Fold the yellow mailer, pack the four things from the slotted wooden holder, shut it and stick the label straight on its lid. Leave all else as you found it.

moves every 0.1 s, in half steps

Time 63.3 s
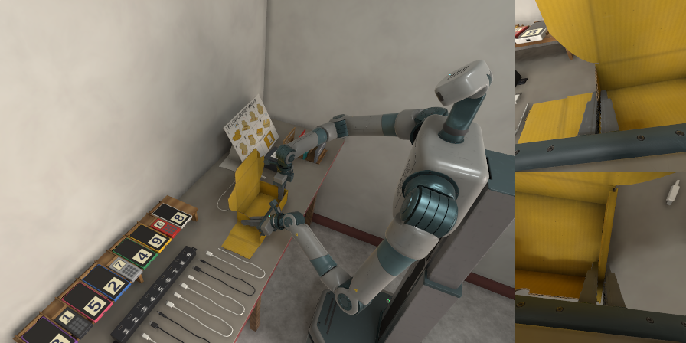C540 R535774520500600501546499589009e605698567 L490771480424550542548500588019e588754383

R501498492 L529480510498498501531
L550456523498498501500
L554456534496498495500
L542472538493498485500
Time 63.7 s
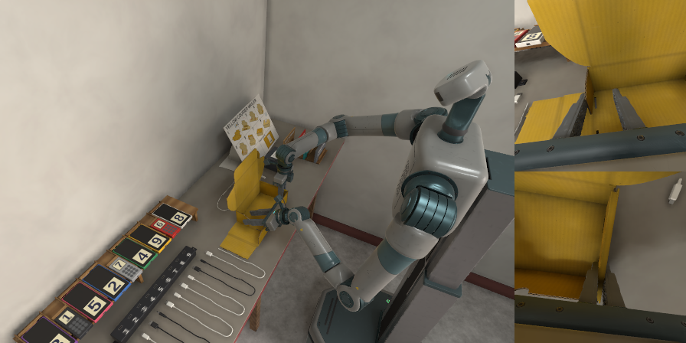C540 R535774519500600500547500588009e605698567 L496766483425552541547500588050e592754387

L524490542489500480500
L513498547488500476500
L503500547488500476500e452478576
L495500548487500475500
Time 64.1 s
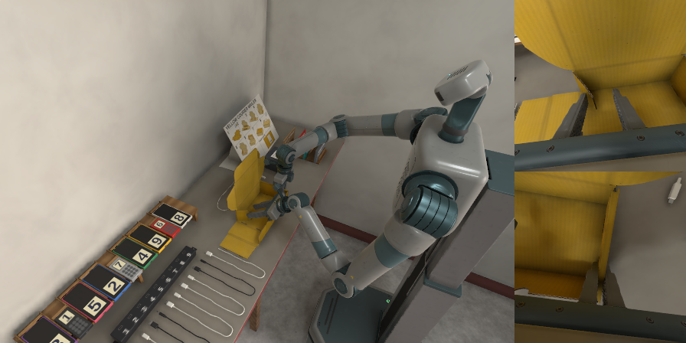C540 R535774519500600500547500588009e605698567 L499765491432563536547500588050e588752398

L487498544487500477500
L484490537488500479500
L494456508493500485500
L508422475497500490500
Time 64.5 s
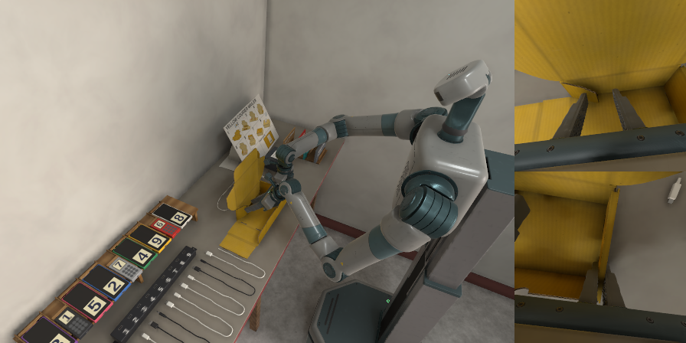C540 R535774519500600500548500588009e605698567 L496763497440574531547501588050e579748410

L523416437501502489500
R502498496500500500500 L530434411502502483500
L535464385502504475500
L538484373504504468500
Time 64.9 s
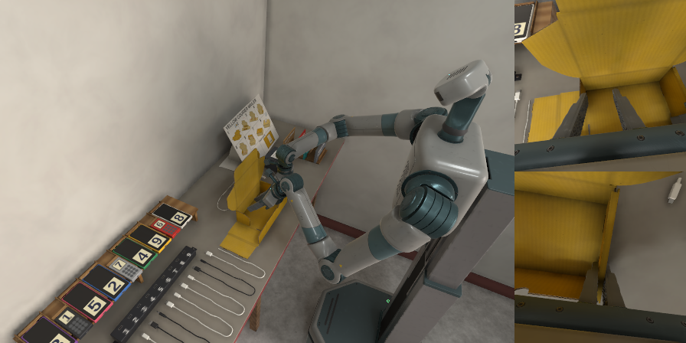C540 R535774519500600500547500588009e605698567 L501751485447578533548495588050e577748406

L540498366503504463500
L540500363502504462500
L542502362502504462500
L540504366503502463500e484502417
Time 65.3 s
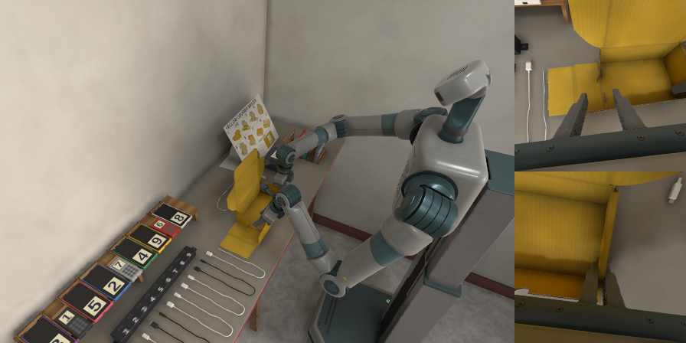C540 R535774519500600500547500588009e605699567 L507751462466587536548483586050e577750395

L535522385503502469500e481498396
L527542410501502476500e482494378
L518572446500502484500e493492379
L508588475e509496407
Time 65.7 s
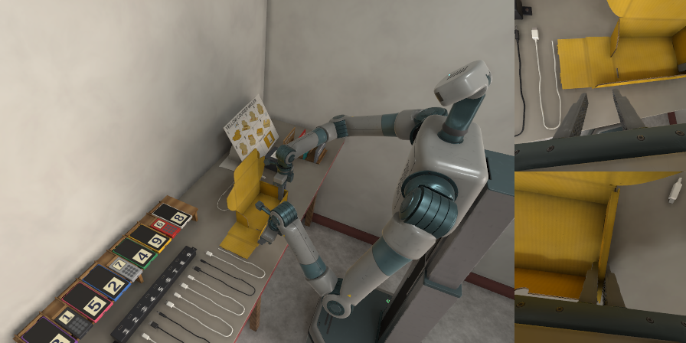C540 R535774519500600500547500588009e605699567 L512758446480590538546475585050e575749376

L484570500
L466536515
L449508529
L445500540
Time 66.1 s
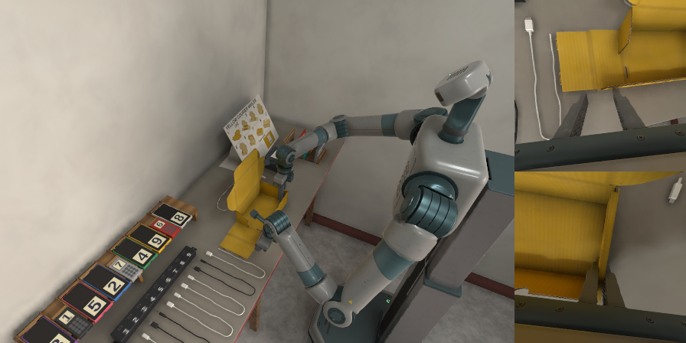C540 R535774519500600500547500588009e605699567 L508767448482591538546474585050e573748371

L452498552
L464498563
L483498571
L499498574
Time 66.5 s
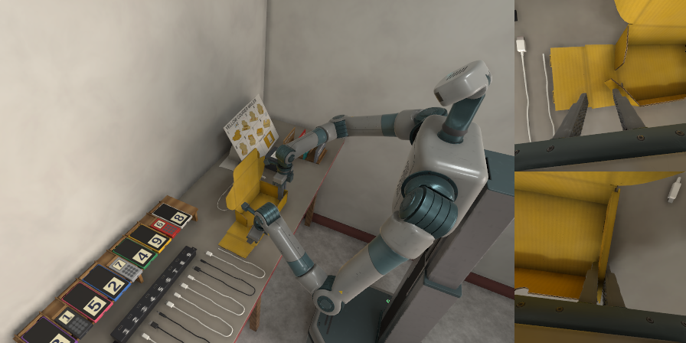C540 R535774519500600500549500587009e605699567 L501767458482591538546474585050e567746380

L512496565
L523496556
L534496547
L543498542
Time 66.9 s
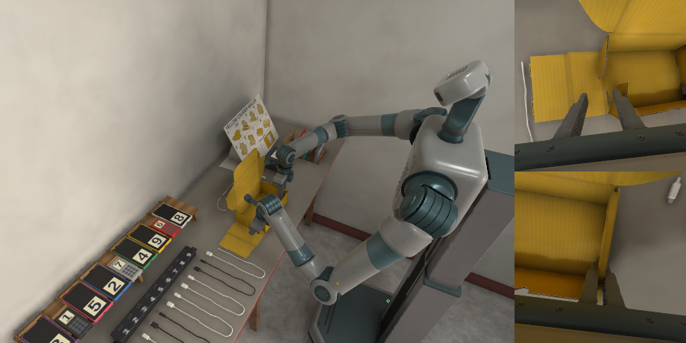C540 R535774519500600500548500588009e605699567 L503766468482591537546474585050e567746388

L551498533
L556500524
L543500511
hold
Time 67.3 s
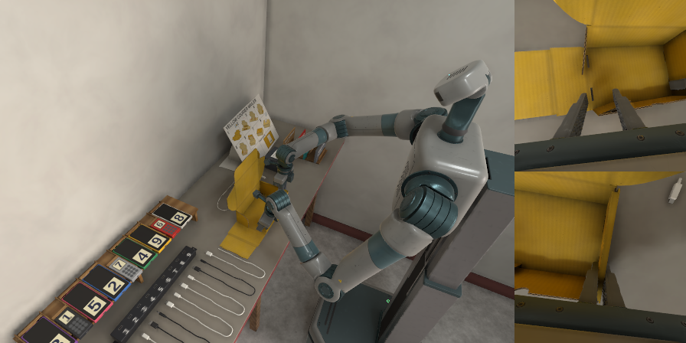C540 R535774519500600500547500588009e605699567 L512766473481591538546474585050e572748391

hold
hold
hold
L491462492
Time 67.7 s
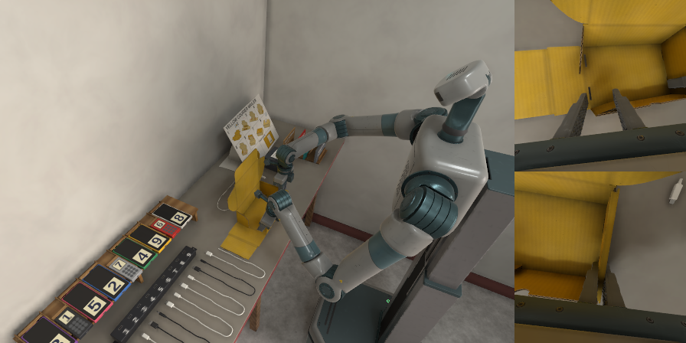C540 R535774519500600500546500589009e605699567 L512766473482591538546474585050e572748391

L480426485501500504500
L477416472503498513500
L484438459503496523500
L494468445505494532500
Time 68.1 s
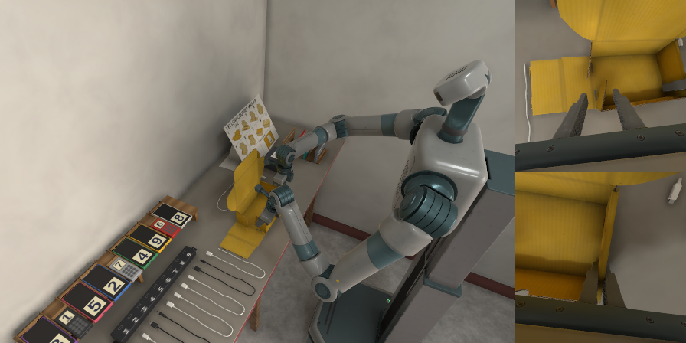C540 R535774519500600500547500588009e605699567 L509755468473588539546477585050e568747390

L499482439508494538500
R504498499494500502500 L502490439508494540500
R503498500489500506500 L503492438509492542500
R503498500484500508500 L503492438509492542500
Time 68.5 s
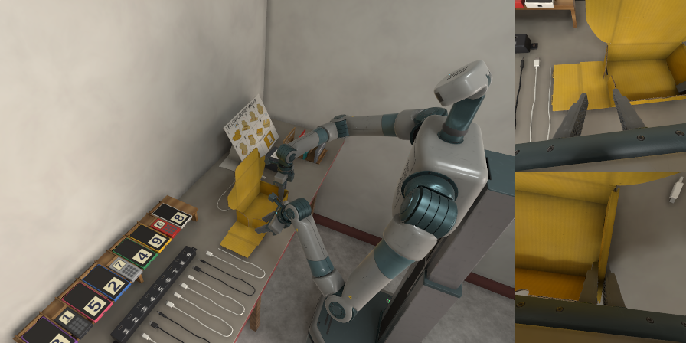C540 R535774519498600497547504588009e607699568 L509753458452578541547484586050e578751375

R501498502482500510500 L504494439509492542500
R503498500482500510500 L505506444506494542500
R503498500484500508500 L509524448506494542500
R503498500487500506500 L512554459503496541500
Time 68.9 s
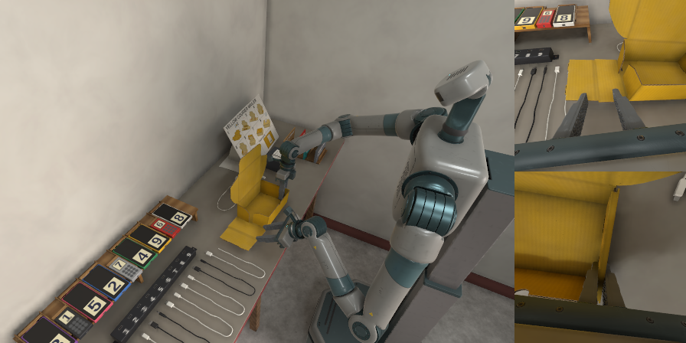C540 R536774519493599486547515587009e613700571 L510755448433562542547492588050e594752359

L513578469503498539500
L500584487501500533500
L480576504502500524500
L449556524501500514500
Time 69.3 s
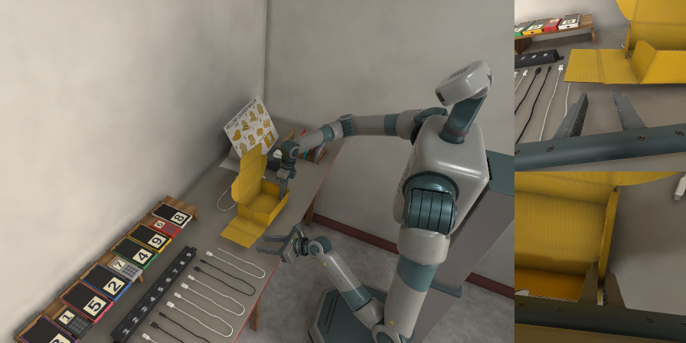C540 R536774519492598484546517587009e614701572 L508769446423548542547499588050e612752352

R499498498502500499500 L430540532501500504500
R499498498507500496500 L430518516503500487500
R500498497515500493500 L444498495507500471500
R502498496518500490500 L463474481509502461500
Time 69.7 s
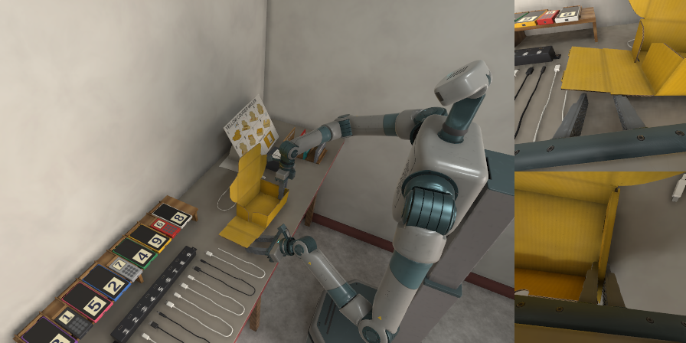C540 R535774519494599489548513587009e612700571 L497772449427554543547493588050e602753356

R503498495521498488500e453486474 L479452487512504459500
R504500499525496487500 L493434501514506457500
R504502499527494486500 L501426514516506456500
R505504503522494489500 L510422528516508456500
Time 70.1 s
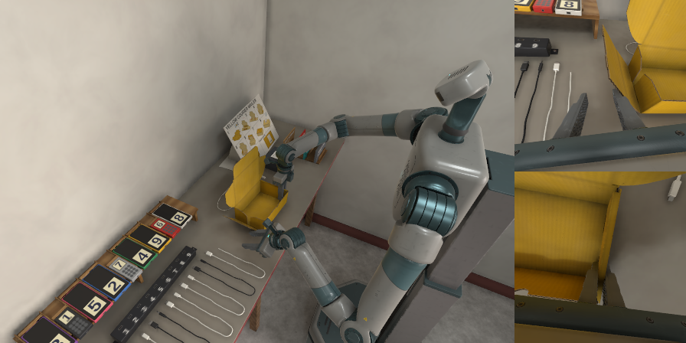C540 R535774519500600500549500587009e606698567 L495762449444566550546475585050e585748352

L518428537514510457500
L522436542511512457500
L523444543510514455500
L524456545508516457500
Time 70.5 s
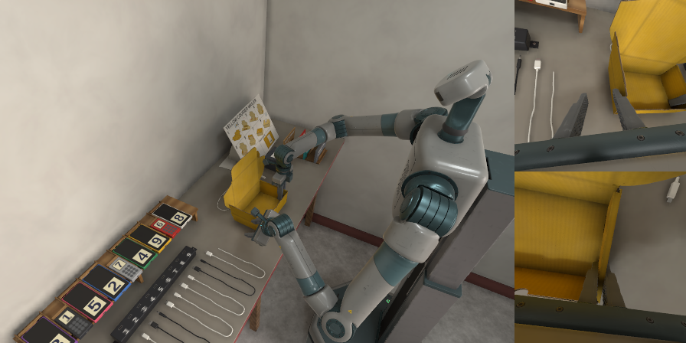C540 R535773519502600501550499587009e604698566 L498753456465574557543459580050e570744357

L523468543506518456500
L523482541504520458500
R504500499 L522490539504520458500
L523500538505522459500
